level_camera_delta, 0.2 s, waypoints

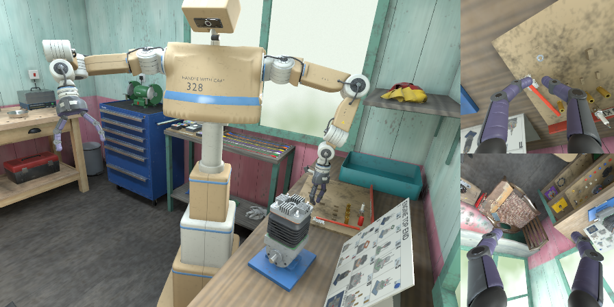R -474 307 826, 30 89 -34, 94 -22 25, 120, tips 0 -68 146, 0 68 147. L 411 591 1008, 0 100 0, 76 0 65, 14, tips 0 15 146, 0 -16 146. Base. Camera 1519, 2 36 93, 100 -6 0

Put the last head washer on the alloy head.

R500500500t500500500i500500500 L490531525500496500501t500500500i500500500 B500500500
